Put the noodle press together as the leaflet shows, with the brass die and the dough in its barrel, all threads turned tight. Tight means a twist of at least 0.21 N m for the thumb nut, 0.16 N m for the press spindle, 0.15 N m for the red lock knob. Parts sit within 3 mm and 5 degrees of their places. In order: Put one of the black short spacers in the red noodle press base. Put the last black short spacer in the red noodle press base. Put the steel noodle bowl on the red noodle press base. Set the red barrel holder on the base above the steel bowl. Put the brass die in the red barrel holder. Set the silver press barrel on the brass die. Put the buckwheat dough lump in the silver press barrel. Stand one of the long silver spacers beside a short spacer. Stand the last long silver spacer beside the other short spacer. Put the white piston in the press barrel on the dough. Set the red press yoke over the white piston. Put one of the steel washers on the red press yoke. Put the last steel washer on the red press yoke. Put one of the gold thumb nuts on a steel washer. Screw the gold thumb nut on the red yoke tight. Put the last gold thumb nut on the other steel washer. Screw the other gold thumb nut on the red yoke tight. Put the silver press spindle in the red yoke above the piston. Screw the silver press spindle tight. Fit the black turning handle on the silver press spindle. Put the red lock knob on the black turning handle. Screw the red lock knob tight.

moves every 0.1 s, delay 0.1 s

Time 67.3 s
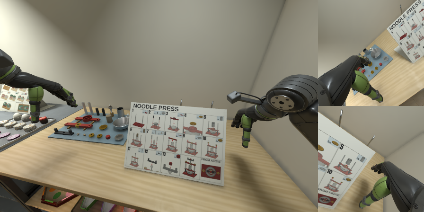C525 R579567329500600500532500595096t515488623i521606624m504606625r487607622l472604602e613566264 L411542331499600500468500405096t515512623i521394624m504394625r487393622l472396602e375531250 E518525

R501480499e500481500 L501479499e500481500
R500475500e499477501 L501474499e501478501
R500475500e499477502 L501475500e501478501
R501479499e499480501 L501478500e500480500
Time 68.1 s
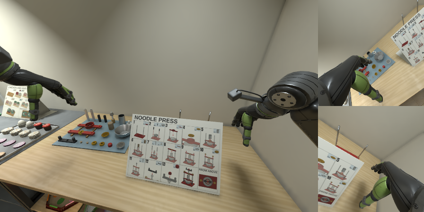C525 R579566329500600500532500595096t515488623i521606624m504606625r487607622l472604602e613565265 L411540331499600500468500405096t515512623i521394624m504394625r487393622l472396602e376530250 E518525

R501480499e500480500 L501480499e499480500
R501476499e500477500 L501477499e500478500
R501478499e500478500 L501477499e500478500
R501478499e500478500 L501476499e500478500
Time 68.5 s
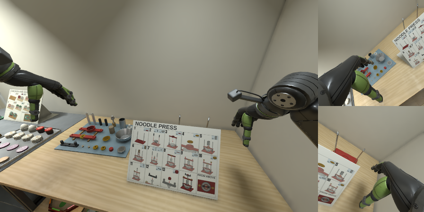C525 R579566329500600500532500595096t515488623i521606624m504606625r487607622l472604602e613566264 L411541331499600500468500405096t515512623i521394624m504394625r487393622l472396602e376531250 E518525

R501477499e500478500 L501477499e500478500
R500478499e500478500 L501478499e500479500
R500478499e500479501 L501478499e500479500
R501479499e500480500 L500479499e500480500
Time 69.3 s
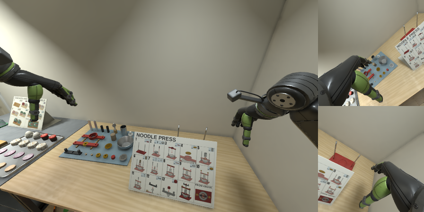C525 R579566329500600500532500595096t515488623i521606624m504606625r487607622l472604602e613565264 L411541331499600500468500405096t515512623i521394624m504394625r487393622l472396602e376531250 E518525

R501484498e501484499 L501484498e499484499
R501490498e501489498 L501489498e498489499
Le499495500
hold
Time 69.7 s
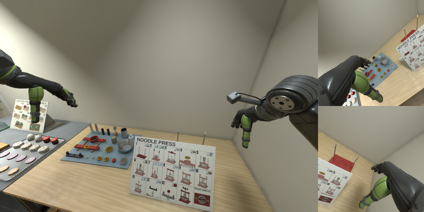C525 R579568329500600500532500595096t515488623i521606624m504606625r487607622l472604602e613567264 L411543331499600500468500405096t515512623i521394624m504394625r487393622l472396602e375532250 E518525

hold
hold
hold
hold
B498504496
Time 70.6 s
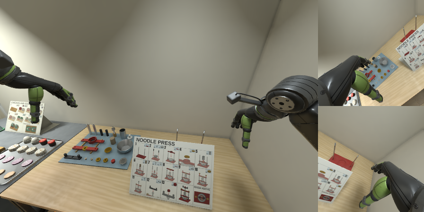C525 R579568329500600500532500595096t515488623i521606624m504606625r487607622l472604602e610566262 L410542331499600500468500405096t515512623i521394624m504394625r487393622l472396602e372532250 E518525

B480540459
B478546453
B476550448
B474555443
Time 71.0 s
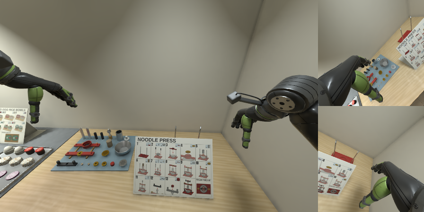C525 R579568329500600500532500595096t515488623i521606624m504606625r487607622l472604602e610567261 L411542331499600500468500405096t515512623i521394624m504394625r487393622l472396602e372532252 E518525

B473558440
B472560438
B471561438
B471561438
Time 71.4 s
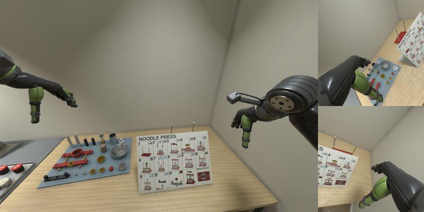C525 R579568329500600500532500595096t515488623i521606624m504606625r487607622l472604602e613567264 L411542331499600500468500405096t515512623i521394624m504394625r487393622l472396602e375532250 E518525

R500499500 B472560438
B473557441
B474554444
B476550448
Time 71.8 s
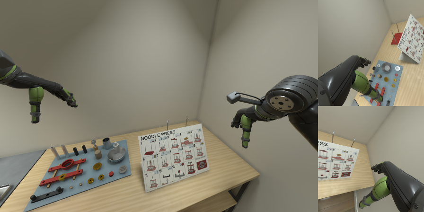C525 R579568329500600500532500595096t515488623i521606624m504606625r487607622l472604602e611567261 L411542331499600500468500405096t515512623i521394624m504394625r487393622l472396602e373532252 E518525

B478545453
B481540459
B484533466
B487526473
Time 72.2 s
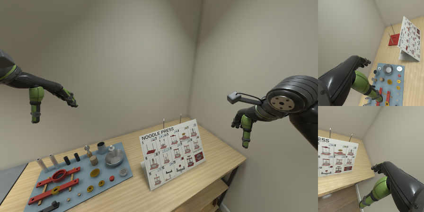C525 R580568329500600500532500595096t515488623i521606624m504606625r487607622l472604602e614567264 L411542331499600500468500405096t515512623i521394624m504394625r487393622l472396602e376531250 E518525

B490519480
B494511488
hold
hold
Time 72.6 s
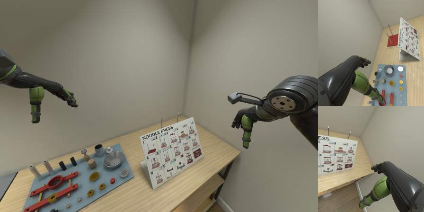C525 R580568329500600500532500595096t515488623i521606624m504606625r487607622l472604602e614567264 L412542331499600500468500405096t515512623i521394624m504394625r487393622l472396602e377531250 E518525

hold
hold
hold
R498498498
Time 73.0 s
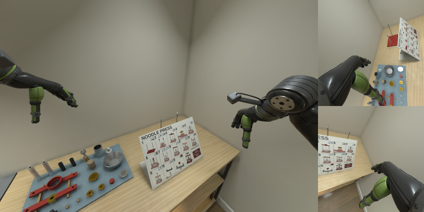C525 R579568329500600500532500595096t515488623i521606624m504606625r487607622l472604602e612566264 L411542331499600500468500405096t515512623i521394624m504394625r487393622l472396602e375532250 E518525

hold
hold
hold
E504502
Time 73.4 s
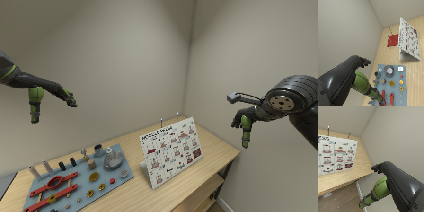C525 R579568329500600500532500595096t515488623i521606624m504606625r487607622l472604602e613567264 L411542331499600500468500405096t515512623i521394624m504394625r487393622l472396602e375532250 E518525

E524513
E554529
E585545
E603554
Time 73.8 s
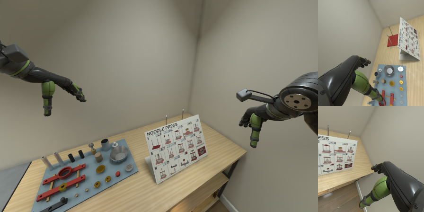C529 R592566318500600500544500590096t515488623i521606624m504606625r487607622l472604602e617565249 L425541342499600500456500410096t515512623i521394624m504394625r487393622l472396602e380530266 E526529

E601554
E579542
hold
hold
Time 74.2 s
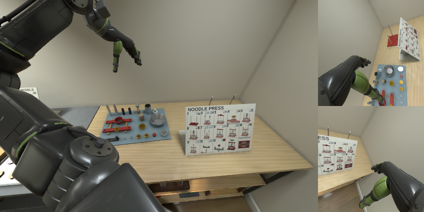C542 R622561274500600500577500564096t515488623i521606624m504606625r487607622l472604602e616560201 L480535364499600500423500436096t515512623i521394624m504394625r487393622l472396602e407525314 E550542

hold
hold
hold
hold
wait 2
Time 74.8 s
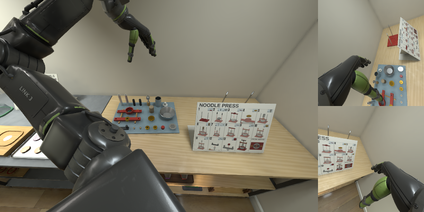C543 R623561271500600500579500562096t515488623i521606624m504606625r487607622l472604602e615559198 L483535365499600500422500438096t515512623i521394624m504394625r487393622l472396602e409524316 E551543

Li501500500r500505501
Lm501500500r500528499l501515506
Li502500500m502500500r501559478l505546502
Lr502557452l507562477
Lr503531449l505545453
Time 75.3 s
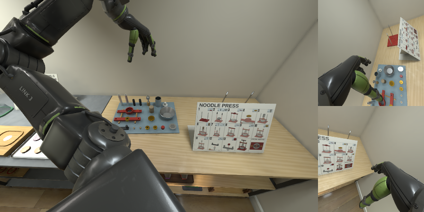C543 R623561271500600500579500562096t515488623i521606624m504606625r487607622l472604602e615559198 L483535365499600500422500438096t515512623i523395624m506394625r489453598l476445602e409524316 E551543

Lr501507469l502516461
Ll500500480
hold
R498502498 L498501501t500491501i500512501m500509500r500500499l501500497
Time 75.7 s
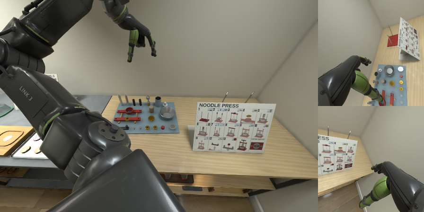C543 R623561271500600500579500562096t515488623i521606624m504606625r487607622l472604602e615559198 L483535365499600500422500438096t515512623i523395625m506394625r490460567l478461561e409524316 E551543

R495509496502500498500e501501490 L495508506500499500500t500488501i500515501m500512500
R493516494503500497500e502501480 L491517513500497500500t500486501i501513500m500512500
R491520493503500496500e502503477 L487528518500496500500t500488500i501511500m500512500
R489524493504500496500e501508477 L485537521501495500500t500487500i500512500m500512500
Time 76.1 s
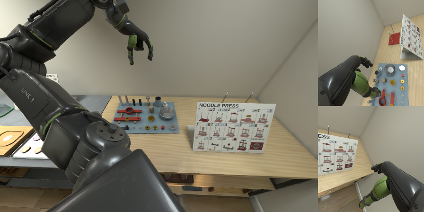C543 R620567270504600502578495562096t515488623i521606624m504606625r487607622l472604602e616560191 L479543371500600500424500435071t515496624i524412625m506409625r490460566l479461560e407528316 E551543

R487528492504500495500e499514481 L484541523501495500500t500488500i500512500m500512500
R487530491504500495500e498518480 L483541523501495501500t500489500i500512500m500512500
R486533491505500495500 L484541523500495501500t500490500i500505500m500512500
R486535490505500494500 L484541523500495500500t500492500i500505500m500505500
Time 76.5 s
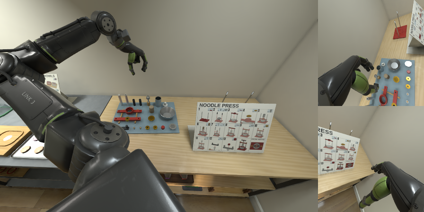C543 R615581267512599509578485561096t515488623i521606624m504606625r487607622l472604602e615568182 L472562381499600500429499430041t515482624i524427625m506425625r490460566l479461560e404532314 E551543

R485536490505500494500 L484540524501495500500t500497500m500504500
R483537490505500494500 L483540524501495501500i500501500
R483539490506500494500 L484541524501495500500t501488498i499507499m500508498r500499498l500499498
R483539490506500494500 L484541524501496500500t500496499i500503499m500502499r500499500l500500499
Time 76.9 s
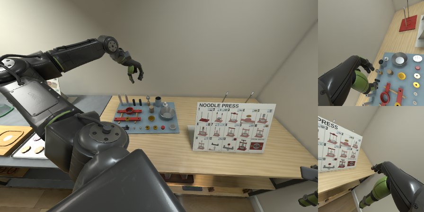C543 R608597263521596516575473560096t515488623i521606624m504606625r487607622l472604602e612578175 L466580393499600500434499425031t515476624i524430625m506430625r490460566l479461559e404535315 E551543

R483539489505501494500 L484541523501495501500t500501500i500499500m501499500
R483539489505501493500 L484541523500495501500r500500501l501500501
R485539490506500493500 L484541524500495500500m500498501
R485538490506500494500 L484541524501495500500
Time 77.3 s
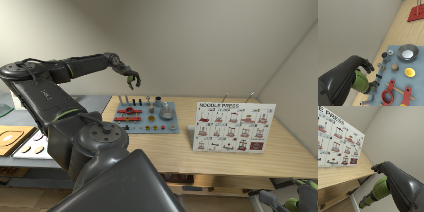C543 R600615259531592524572461557096t515488623i521606624m504606625r487607622l472604602e605590168 L459599404499600499440499420032t515477624i524430625m507429625r490459566l479461559e407540321 E551543

R485536491505500494500 L484540524501495501500
R485535491505500494500 L484540524501495501500
R486533492504500494500 L484541524501495500500
R488530493504501495500 L485540523501495500500
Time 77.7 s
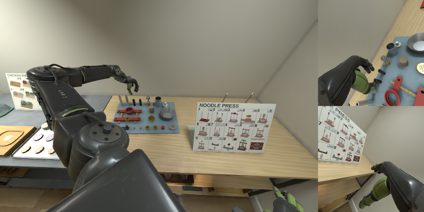C543 R594630256539587530568451554096t515488623i521606624m504606625r487607622l472604602e597599162 L452617415499600499446499416032t515477624i524429625m506429625r490459566l479461560e413546329 E551543

R489528493504501495500e488514496 L486538522501495501500
R490525493504500496500 L488533518501496501500
R491521494503499497500 L493525511
R493515495502500497500 L497516504
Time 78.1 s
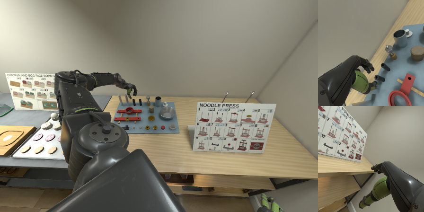C543 R589642253544583534565444552096t515488623i521606624m504606625r487607622l472604602e592604160 L447633423499600500450499413032t515477624i524429625m506429625r490459566l479461560e421553336 E551543

R497507497 L499507500
hold
L500498499500499500500
hold
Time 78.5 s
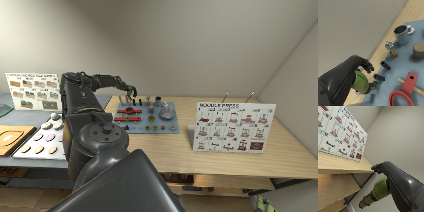C543 R589643253546582535564443551096t515488623i521606624m504606625r487607622l472604602e591605160 L446635423499600500451499413032t515477624i524429625m506429625r490459566l479461560e422554337 E551543

hold
R500500499
hold
L501497498
R500499499
hold
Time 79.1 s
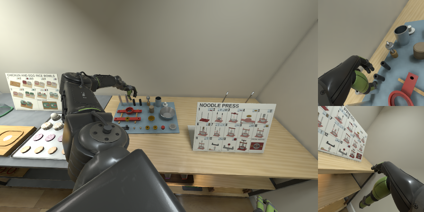C543 R588643253546582535564443551096t515488623i521606624m504606625r487607622l472604602e591605160 L446634423499600500451499413032t515477624i524429625m506429625r490459566l479461560e421554337 E551543

hold
L501507500
L502516500501501499500
L502518499
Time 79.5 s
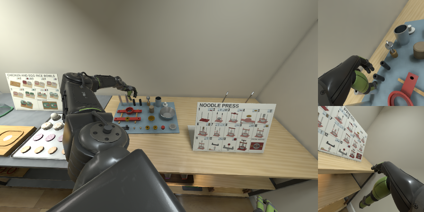C543 R588643253545582535564443551096t515488623i521606624m504606625r487607622l472604602e591605160 L447639423500600501450500413032t515477624i524429625m506429625r490459566l479461560e423555338 E551543

L501514500
L501507499
hold
hold
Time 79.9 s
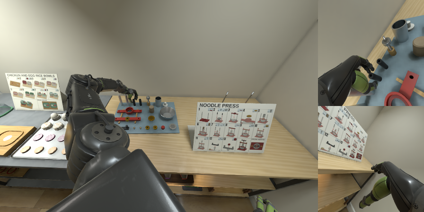C543 R588643253545582535564443551096t515488623i521606624m504606625r487607622l472604602e591605160 L447642424500600501450500413032t515477624i524429625m506429625r490459566l479461560e425557339 E551543

Lt500494500i500505500m500506500
L500498499t500488500i500512500m500512500
Lt500491500i500509500m500509500
Lt500495499i500502499m500502499r500500499
Lt501490497i499503499m500504498r500500497l500500498
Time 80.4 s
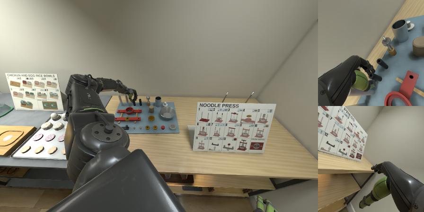C543 R588643253546582535564443551096t515488623i521606624m504606625r487607622l472604602e591605160 L447642424500600501450501413014t515468624i524439625m506438626r490459566l479461560e425557339 E551543

Lt501484495i499507498m500507497
Lt501486496i499508498m500508497r500500497l501500497
Li499509498m500508497r500500497
Lt501487495i498508497m500509496l501499498
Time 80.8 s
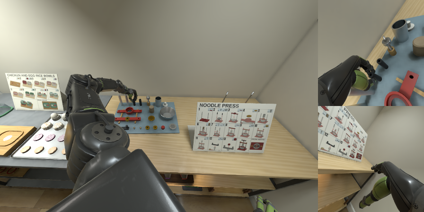C543 R588643253546582535564443551096t515488623i521606624m504606625r487607622l472604602e591605160 L447642424500600501450500413011t515465624i524439625m506439625r490460563l479461557e425557339 E551543

Lt501486495m499508497r500500497l500500498
Ll500500498
L500496499
L501486499r500499497l500499498
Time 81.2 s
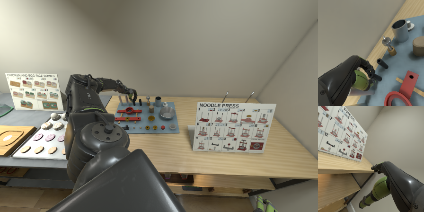C543 R588643253545582535564443551096t515488623i521606624m504606625r487607622l472604602e591605160 L447642424500600501450500413011t515465624i523440625m505440625r490460560l479460554e424557339 E551543

L501472499
L501458499
L501449499r500499498l500499498
L501448499
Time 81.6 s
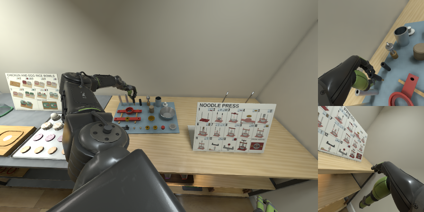C543 R588643253546582535564443551096t515488623i521606624m504606625r487607622l472604602e591605160 L447629424499600501450501413011t515465624i523440625m505440625r490459557l478459552e419552334 E551543

L501451499
L500462499r499498500
L500474499
L501486499
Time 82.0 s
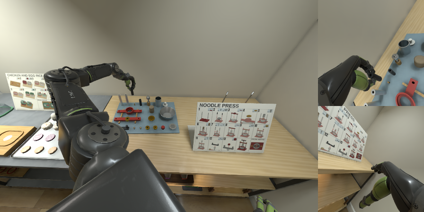C543 R588643253546582535564443551096t515488623i521606624m504606625r487607622l472604602e591605160 L447610424499600501450500413011t515465624i523440625m505440625r490457556l478459551e416548332 E551543

hold
hold
hold
hold
B501499500
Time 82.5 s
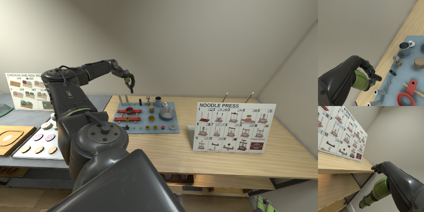C543 R588643253546582535564443551096t515488623i521606624m504606625r487607622l472604602e591605160 L447608423499600501450500413011t515465624i523440625m505440625r489457556l478459551e416548331 E551543

B506495500
B516487500
L503498499500500500500 B528477500
B537469500
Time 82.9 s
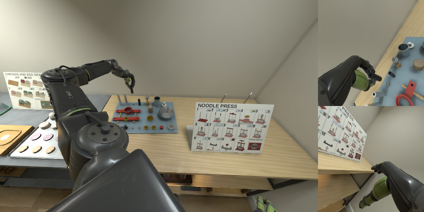C543 R590642253546582535564442551096t515488623i521606624m504606625r487607622l472604602e594605160 L448609423500600501450501413011t515465624i523440625m505440625r489457556l478459551e419548331 E551543

B543465500
B545463500
B543464501
B538469501
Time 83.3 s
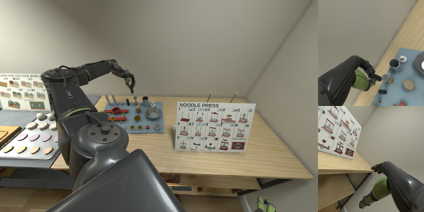C543 R588643253545582535564443551096t515488623i521606624m504606625r487607622l472604602e590605160 L447608423499600501450500413011t515465624i523440625m505440625r489457556l478459551e414548331 E551543

B530476500
B519484500
B508493500
L496499499
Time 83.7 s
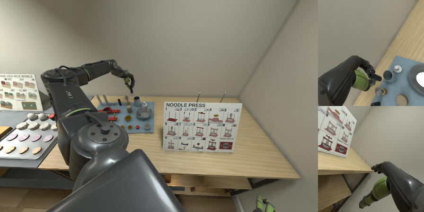C543 R587643253545582535565443551096t515488623i521606624m504606625r487607622l472604602e589605160 L446608423499600501450500413011t515465624i523440625m505440625r489457556l478459551e413548331 E551543

hold
hold
hold
hold
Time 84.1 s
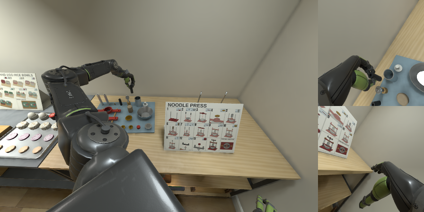C543 R589643253546582535564443551096t515488623i521606624m504606625r487607622l472604602e592605160 L447609424500600501450501413011t515465624i523440625m505440625r489457556l478459551e417548332 E551543

hold
hold
hold
hold
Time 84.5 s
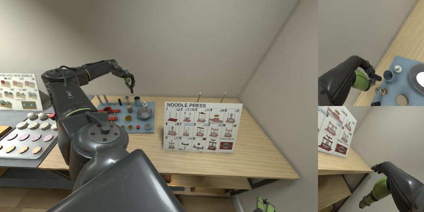C543 R589643253546582535564443551096t515488623i521606624m504606625r487607622l472604602e591605160 L447608424500600501450500413011t515465624i523440625m505440625r489457556l478459551e416548332 E551543

L510493497500501500500
L522487494500502500500
L534486490500503500500
L543488488500503500500
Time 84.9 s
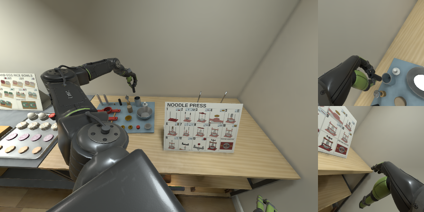C543 R589643253546582535564443551096t515488623i521606624m504606625r487607622l472604602e591605160 L455605421500600501448500415011t515465624i523440625m505440625r489457556l478459551e416548332 E551543

L548488487500504500500
L549488486500504500500
L549488486500504499500
L550488487500504499500
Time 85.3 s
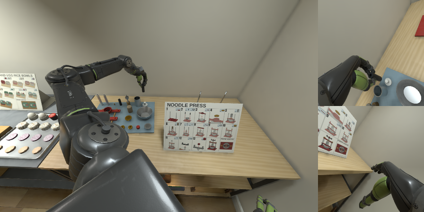C543 R588643253546582535564443551096t515488623i521606624m504606625r487607622l472604602e591605160 L476600416500600501443500418011t515465624i523440625m505440625r489457556l478459551e419550334 E551543

L549488487500504500500
L549488486499505500500
L549488486499504500500
L549488487500504500500
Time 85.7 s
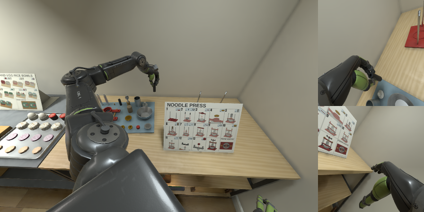C543 R588643253546582535564443551096t515488623i521606624m504606625r487607622l472604602e591605160 L497595410500600500438500421011t515465624i523440625m505440625r489457556l478459551e427554341 E551543

L549488487500504500500
L549487486500504499500
L548488486500504500500
L548488486501504500500e533505513
